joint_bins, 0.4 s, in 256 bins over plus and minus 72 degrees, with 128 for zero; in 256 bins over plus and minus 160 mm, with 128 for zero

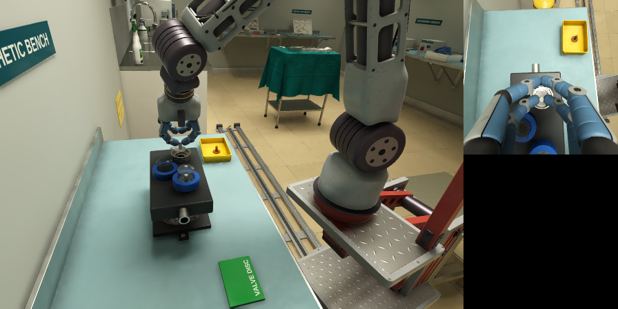R joints 16 11 120 -36 52 -161, 692 -236 189, -9 -46 -88, -98 20 0, 0, tips 18 -6 146, 18 7 146, -18 11 147, -18 -10 147. Torso joints 361. Base. Camera 851 347 490, -41 -76 -51, -89 45 6

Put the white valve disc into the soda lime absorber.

128 130 130 126 125 131 0 128 128 128 128 128 128 128 128 128 128 128 128 128 128 128 128
